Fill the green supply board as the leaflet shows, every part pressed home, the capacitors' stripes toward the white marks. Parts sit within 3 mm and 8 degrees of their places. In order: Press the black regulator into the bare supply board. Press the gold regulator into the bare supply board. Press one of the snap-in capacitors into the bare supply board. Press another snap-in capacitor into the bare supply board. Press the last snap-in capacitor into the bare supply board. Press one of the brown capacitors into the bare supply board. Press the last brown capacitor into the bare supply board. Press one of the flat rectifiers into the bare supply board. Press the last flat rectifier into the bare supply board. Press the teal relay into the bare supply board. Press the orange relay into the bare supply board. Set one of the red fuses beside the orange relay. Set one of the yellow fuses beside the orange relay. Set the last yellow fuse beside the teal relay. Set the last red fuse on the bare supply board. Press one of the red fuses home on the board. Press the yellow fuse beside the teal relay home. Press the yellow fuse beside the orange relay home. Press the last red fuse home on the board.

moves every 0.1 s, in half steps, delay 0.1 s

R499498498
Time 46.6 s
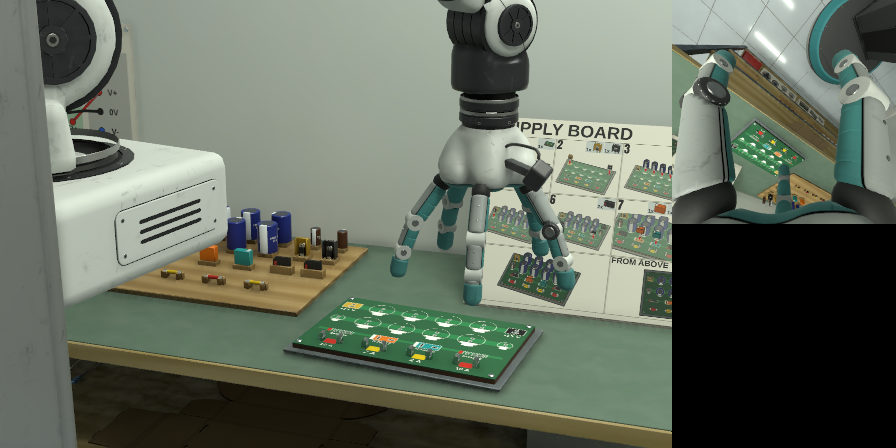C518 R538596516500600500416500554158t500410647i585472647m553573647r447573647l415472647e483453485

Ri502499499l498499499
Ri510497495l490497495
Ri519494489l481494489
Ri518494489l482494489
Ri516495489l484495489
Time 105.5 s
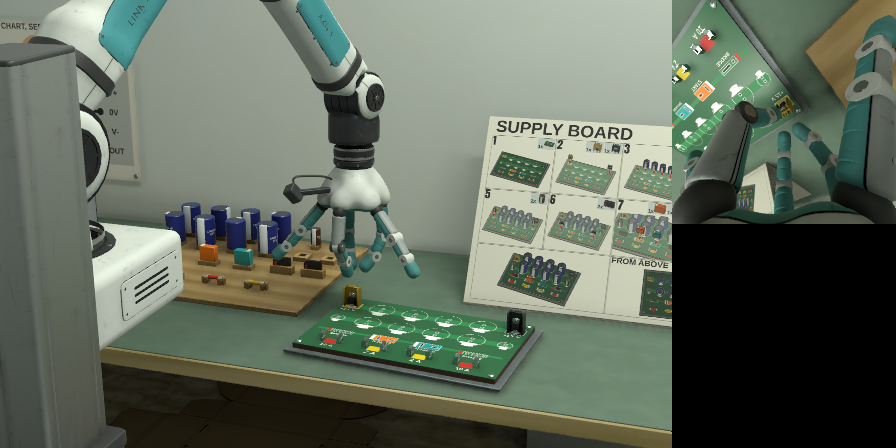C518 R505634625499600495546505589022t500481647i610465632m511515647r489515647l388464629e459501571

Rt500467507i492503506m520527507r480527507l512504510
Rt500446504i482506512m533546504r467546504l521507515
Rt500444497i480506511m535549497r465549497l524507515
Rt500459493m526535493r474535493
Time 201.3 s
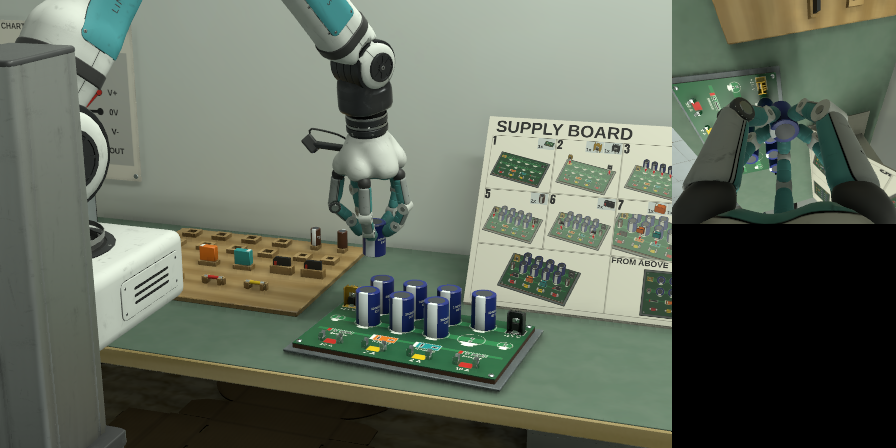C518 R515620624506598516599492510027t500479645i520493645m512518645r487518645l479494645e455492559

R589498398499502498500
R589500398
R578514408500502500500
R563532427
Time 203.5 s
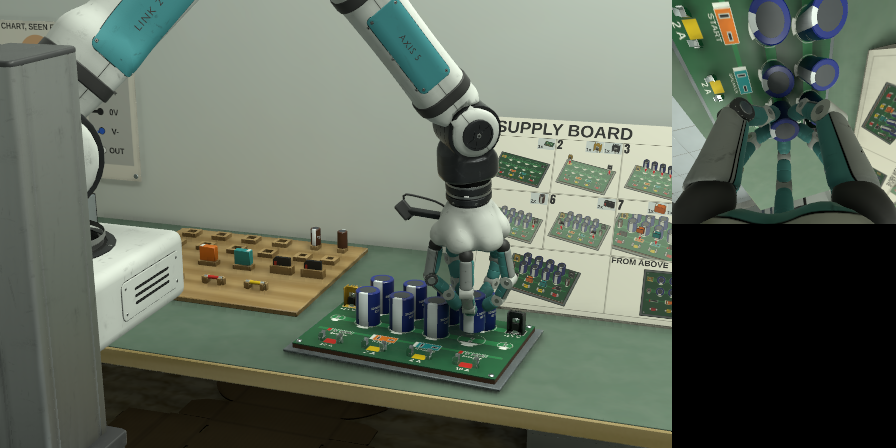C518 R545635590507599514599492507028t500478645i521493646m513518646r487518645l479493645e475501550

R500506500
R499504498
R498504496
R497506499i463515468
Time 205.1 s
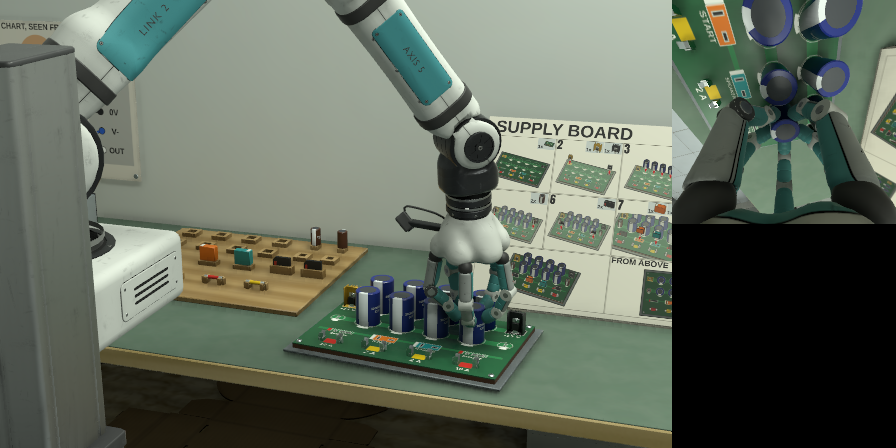C518 R545639590506599513600493506027t500479645i520493645m513518645r488518645l480494644e477504552

R499494498t500535473i456515457m472461456r526463458l543513459
Rt500537469i453516450m471459449r528461452l546514453
hold
Rt500530479i460513466m475465465r524467467l539512467
R497496499t500511495i484505492m490486492r510487492l516505492
R497498499t500499500i500500501m500500501r500500501l501500500
R497500499i501500500r500501500l500500499
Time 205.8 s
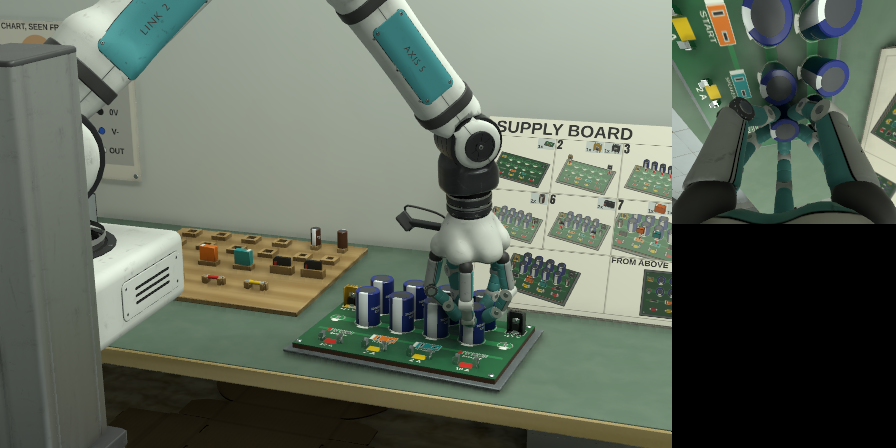C518 R545639590506599513600493506028t500478645i521493646m513518646r487518645l479494645e477504552

Rt500500499m500500499r500500499l500500499
Rt500500499i500500499m500500499r500500499l500500499
Rt500499499i501500499m501501498r499501499l499500499
R498490496
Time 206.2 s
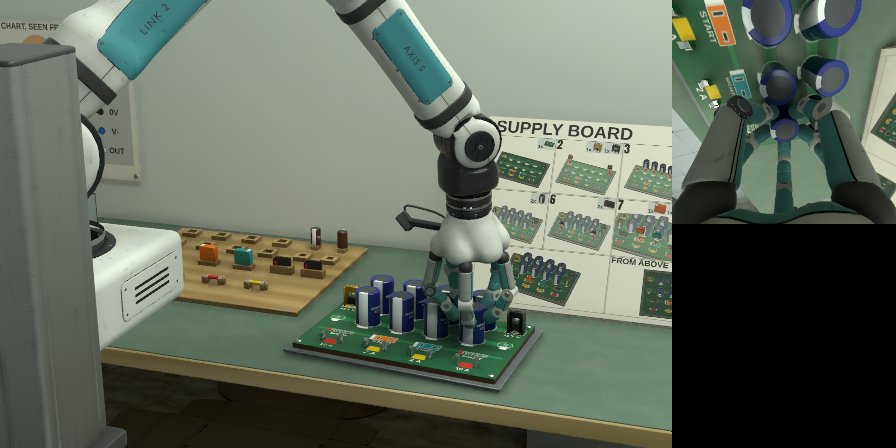C518 R545639590506599513600493506033t500476645i523492646m514520646r486520646l477493645e477504552

R497476499
R495458507
R488448520500496500500
R471462549497488499500t500500501i501500501m501501501l500500501
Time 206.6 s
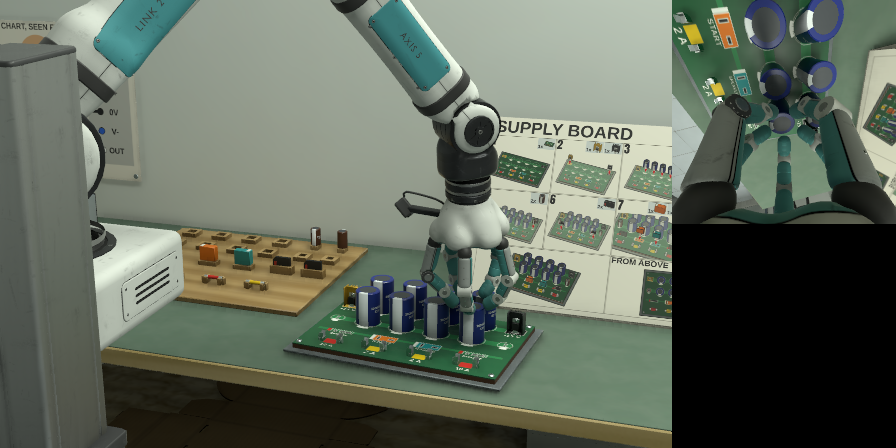C518 R544633592506599513600493507035t500475645i524492645m515521645r485521645l476493644e475501551

R457484578496482497500t500498501i502499500r499501501l498499501
R445496598495478496500t500497502i503499501l498499502
R441498607495476496500t500497501m501501501r498502501l498499501
R439498613495476496500l498499501
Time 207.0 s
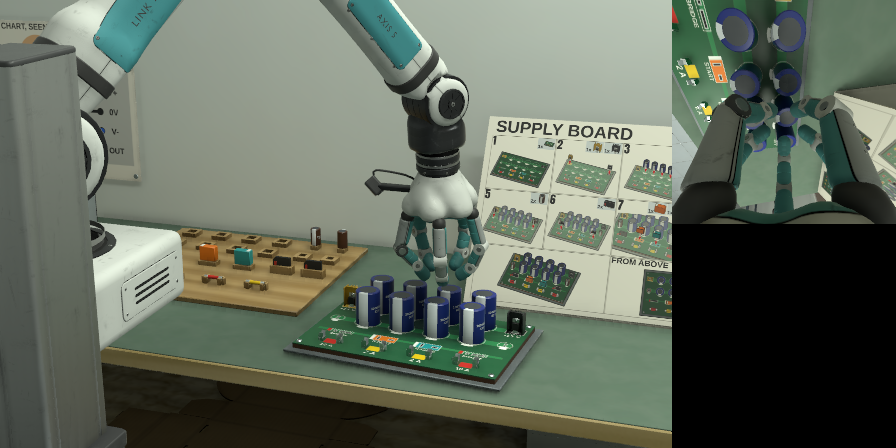C518 R533630613507599510597491523038t500473646i526491646m516522646r484522646l474492646e468500560

R439498613496474497500r499501501
R439498613496474497500
R438498611496476497500
R438498611496474497500
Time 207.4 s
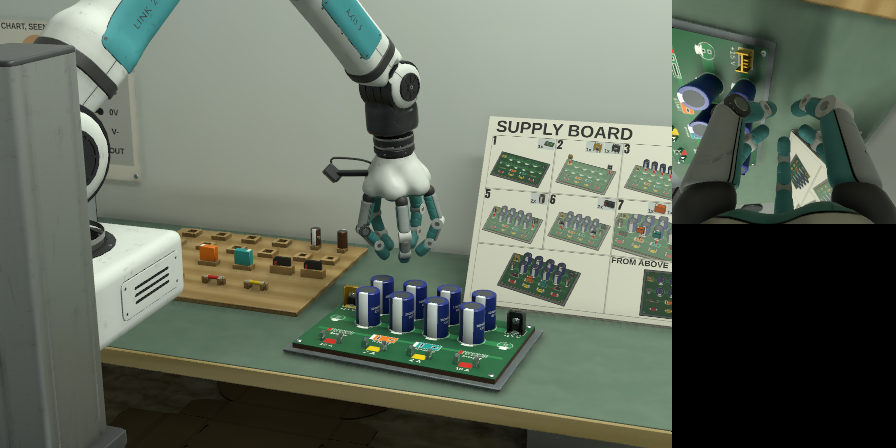C518 R520630638508599507590490542040t500472646i526491646m516523647r483523647l473492646e462504572

R441498612496474497500
R441498612496474497500
R441498612496474497500
R441498612496476497500
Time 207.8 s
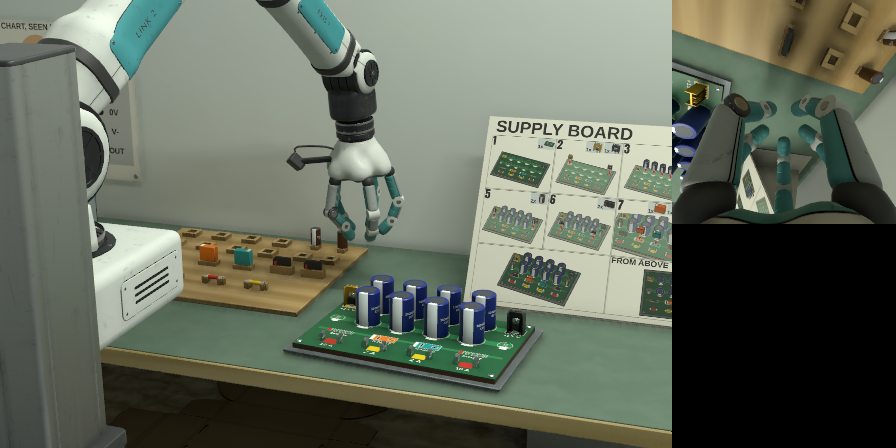C518 R508630660509599505581490557040t500472646i526491646m516523647r483523647l473491646e458510582

R440498610496476497500
R440498610496474497500
R443498604496476497500
R455500584497482499500
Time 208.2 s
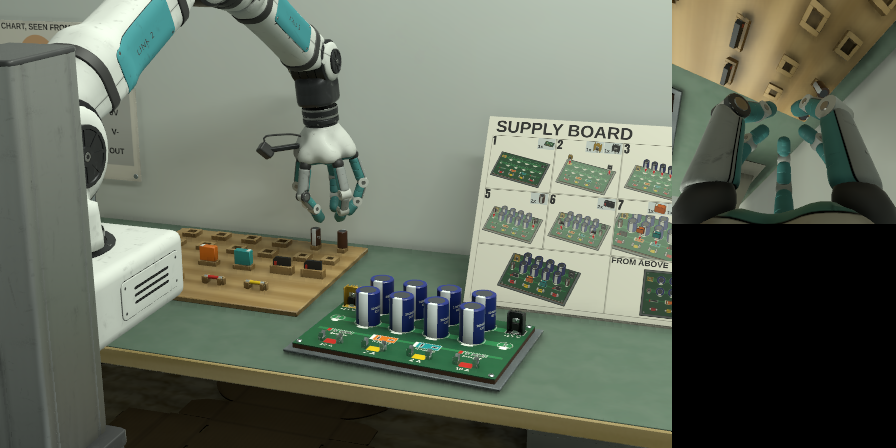C518 R495630685510599503569491572040t500472646i526491646m516523647r483523647l473491646e453523595

R469504559499486498500
R486508530
R496510509
R501506497
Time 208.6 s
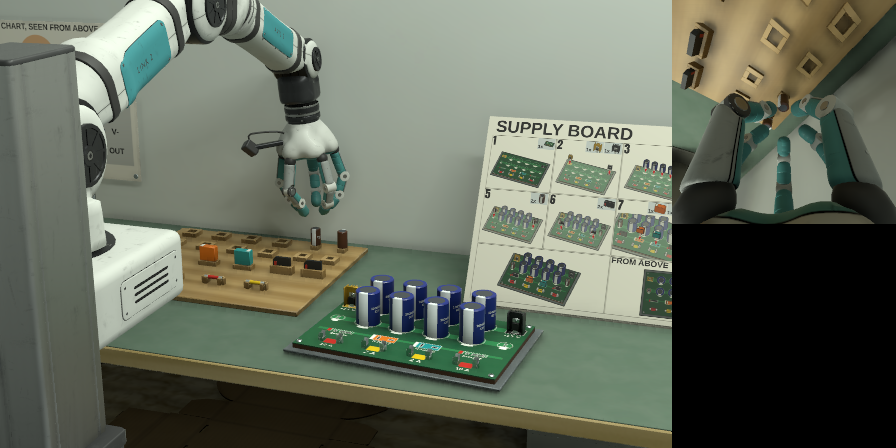C518 R489631696511599503563491578040t500472646i526491646m516523647r483523647l473491646e449536603

R501502497
hold
hold
hold
hold
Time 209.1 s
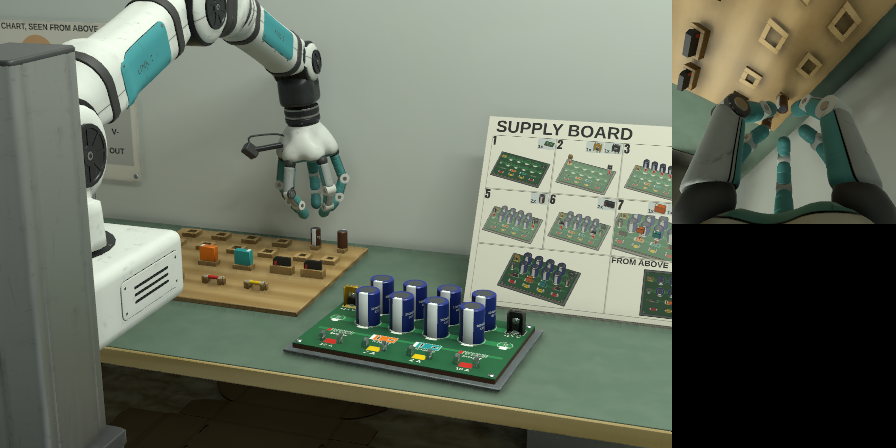C518 R489632696511599503563491577040t500472646i526491646m516523647r483523647l473491646e449537603

R502498495
R503498494
hold
hold
hold
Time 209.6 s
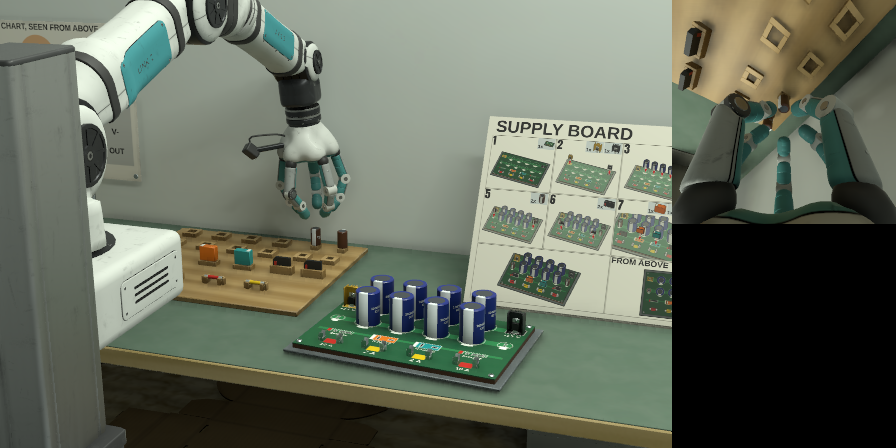C518 R489632696511599503563491577040t500472646i526491646m516523647r483523647l473491646e450536603

R499510498499496503500t500503500i497501500m498497500r502497500l502501500
R498522496499492503500t500504500i496502500m497496500r503496500l504501500
R500532496t500504500i496502500m497496500r503496500
R501534497500498500500t500504500i495502500m497496500r503496500l504501500
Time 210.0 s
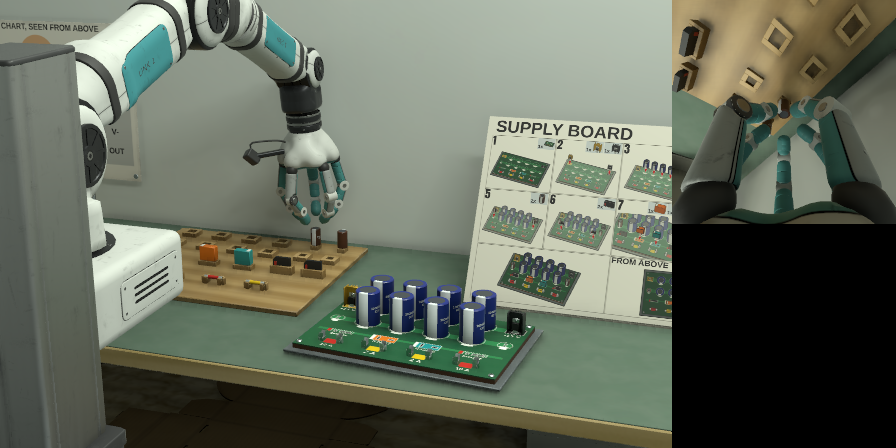C518 R489636696509600503560492580034t500475646i524492647m514520647r485520647l475492646e450538603

R501530497t500504500l504501500
R499520498t500504498i494502497m496494497r504494497l506502498
R499508498t500517491i477508485m485479485r515479485l523508486
R501504497t500500501i500500501m501500500r501500500l501500500
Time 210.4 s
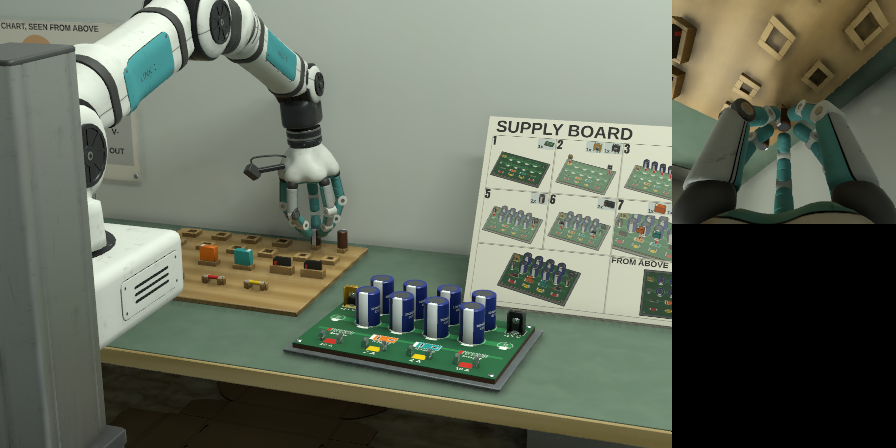C518 R489642696509600502560492580015t500483644i515495643m508512643r491512643l484495644e450542605

Rt500506497i491503495m495492495r506492495l509503495
R501500497t500514491i480507486m488484486r512483486l520506486
Rt500517489i476508482m485480483r514480483l523507484
Rt500513492i481506487m489486488r510485488l517505488
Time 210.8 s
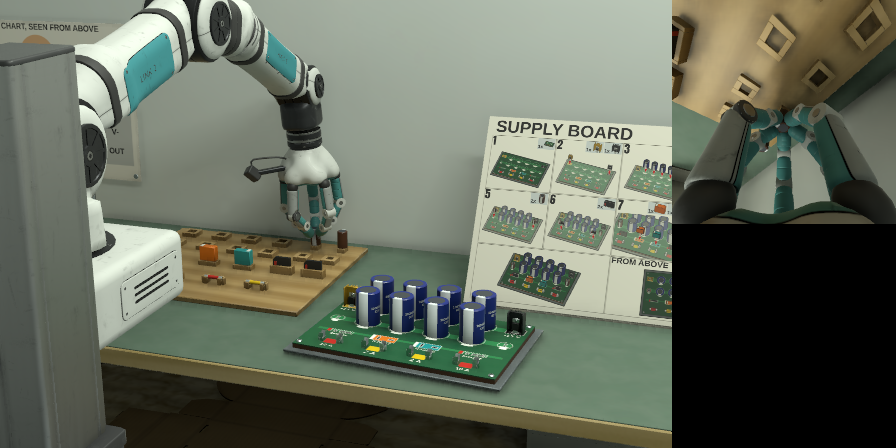C518 R489642696509600503560492580012t500484643i514496643m508510642r493510643l486496643e450542605

Rt500515490i478507484m487483485r512483485l521507485
Rt500527480i465511467m479472469r521471468l534511469
Rt500532472i459513455m476467457r524467456l540513457
Rm476467457
Ri460512455m476467457r524467456
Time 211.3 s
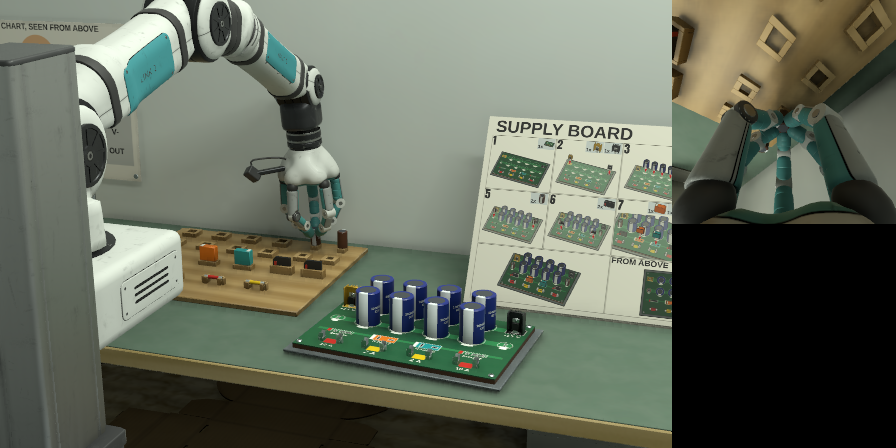C518 R489642696509600502560492580010t500485643i513496642m507510642r493510642l487496642e450542605

R501494497
R501492497
R501486497
R501482497
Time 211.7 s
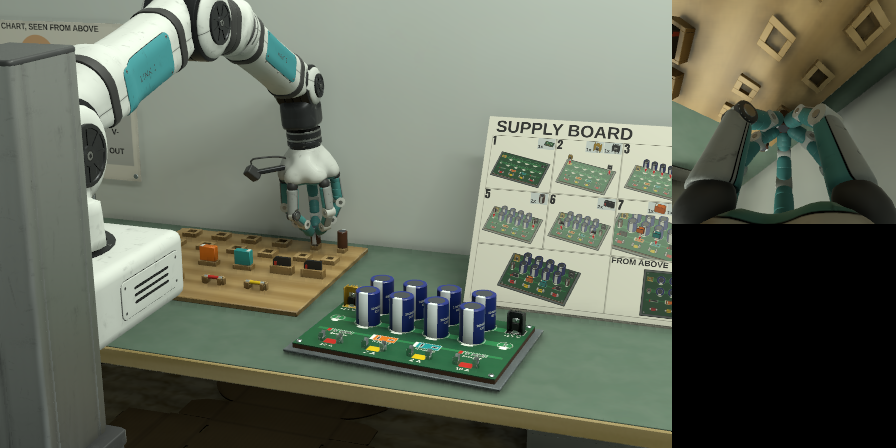C518 R489642696509600502560492580010t500485643i513497642m507510642r493510642l487496642e450541605

R501476493
R502470486
R506460459
R510458427500502500500i458509454r523468458l539511459
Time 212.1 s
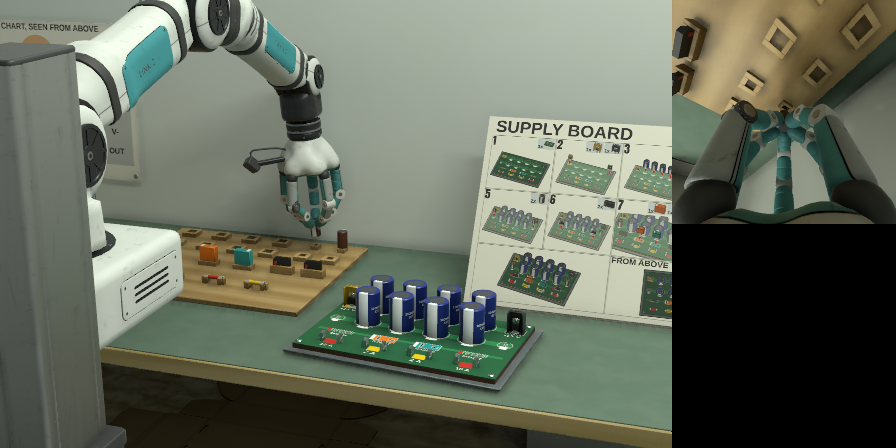C518 R489637694509600503560492580010t500485643i514498642m506510642r493509642l487496642e450538603

R513470399500504500500t500532473i463500464m484471467r521476467l529517466
R515488384500504500500t500527479i468499472m488475475r520481475l525516474
R515496377500504500500t500525481i470498476m490477478r519483478l523515477
R517498372498506501500t500493504i506487508m511506509r498513509l486501508
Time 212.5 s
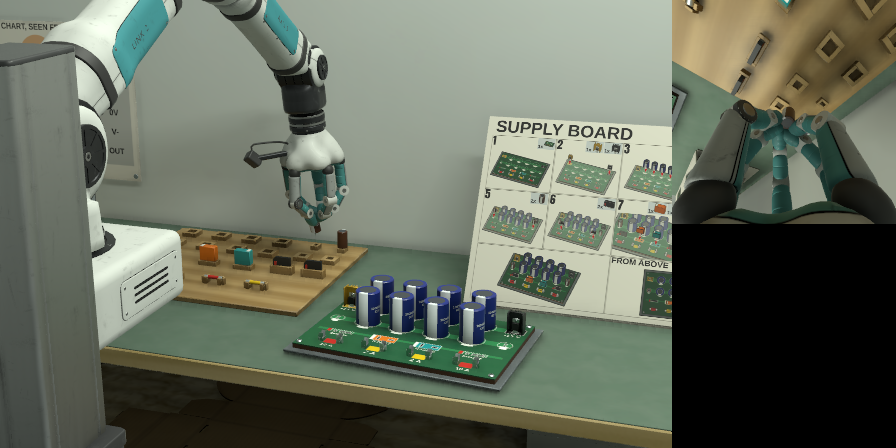C518 R492631675510599503561491578005t500484643i511508639m498507638r492501638l495493639e450517592

R515500368498506501500i503488508m510504509r499511509
R515500368498504501500i501488506m508503507r500510508
R515498368498504501500t500499500i496494501m503499502r502502503
R515498368498506501500t500519490i477503485m489483486r513484486l520508487
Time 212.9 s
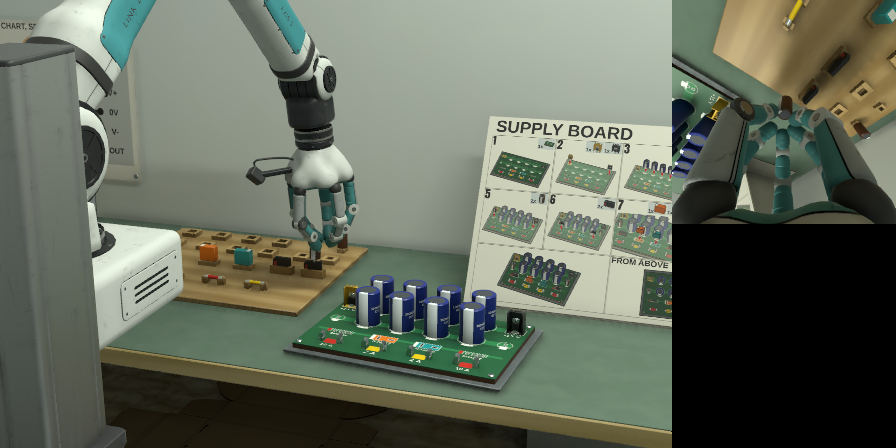C518 R495631647510599503564491576019t500475648i516500647m507512646r491511646l484494646e451502578

R514500374t500535477i460509463m478468464r523469464l539513466
R514504383497504499500t500543464i454510444m474463446r526465446l545515448
R510518411497504499500t500537468i455506447m478467453r527470452l531518461
R506534445t500525478i459506452m484472464r529480462l512511490
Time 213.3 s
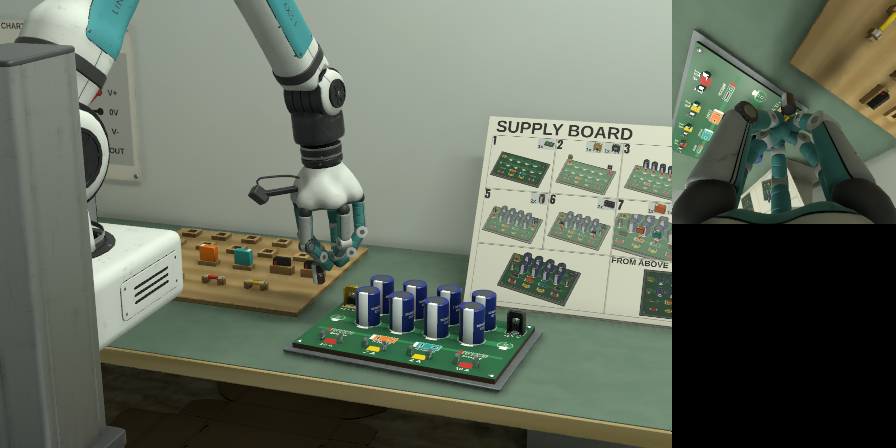C518 R498632619510599502567492574000t500492640i509505642m496502636r490494637l510499624e451493564

R502534474500502500500t500483511i511490509m520513517r502530520l463487540
R500522491t500486510i510490509m519511516r503528519l463486542
R499508498t500490509
Rt500503503i502498502m508503505r502512506l478491518
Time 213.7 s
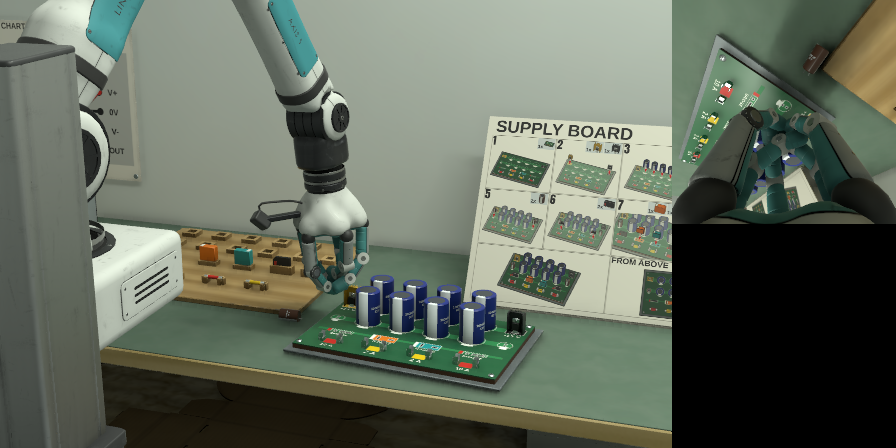C518 R499638612510600502568492573006t500487644i509498645m497507642r489496640l511505629e454494564

Rt500505500m502498500r502503501l486495509
Ri499501500m501499500r503500500
Rt500502499r503500499
R499490498500498500500r502499499l496499502
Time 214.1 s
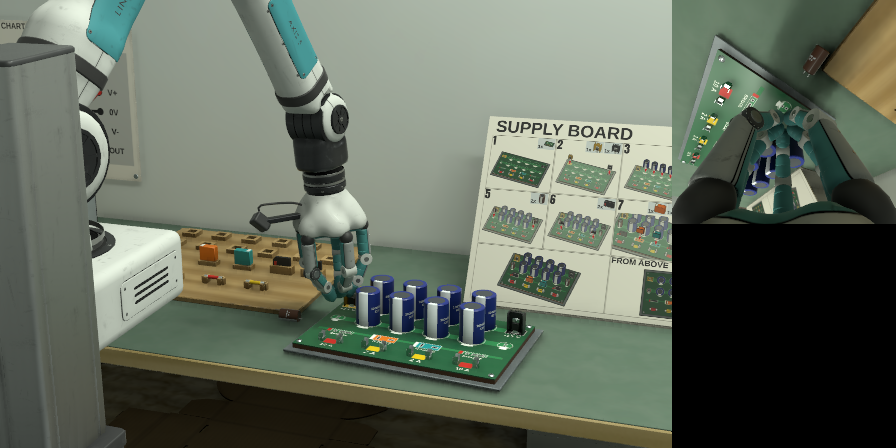C518 R499639612510599502568492573011t500487647i512496647m506511647r491511648l492497645e454494564

R497482499499494498500
R491484500496476493500
R483494502493456486500t500501499
R473498505486438482500
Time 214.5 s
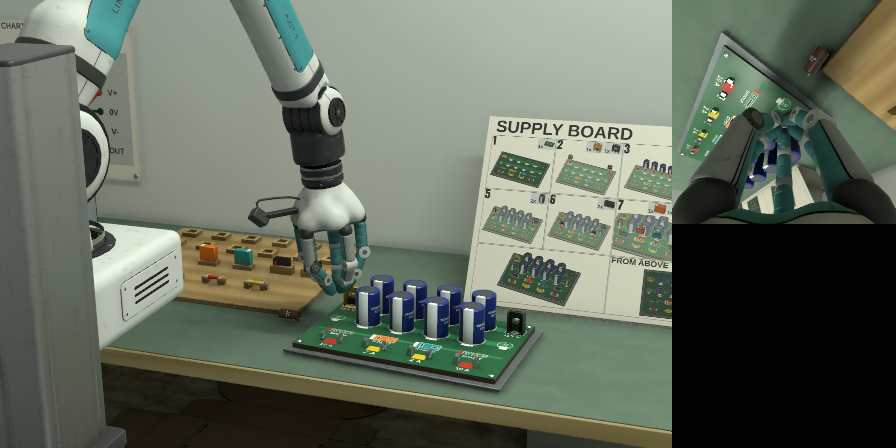C518 R498636612512599501561491579010t500487648i512496647m507510647r492511647l489497646e452493563

R468498508482424478500
R468500508476418476500
R467500506472418476500
R467500506468418478500
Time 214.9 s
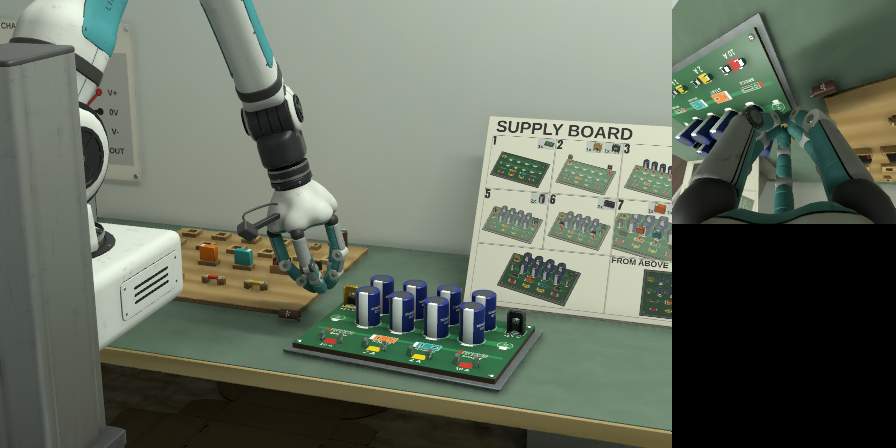C518 R492636614528596499511498599010t500487647i512496647m507510647r492511647l489497646e445492565

R467500506467420479500
R470500507462422479500
R470500507459424478500
R467500506455426478500
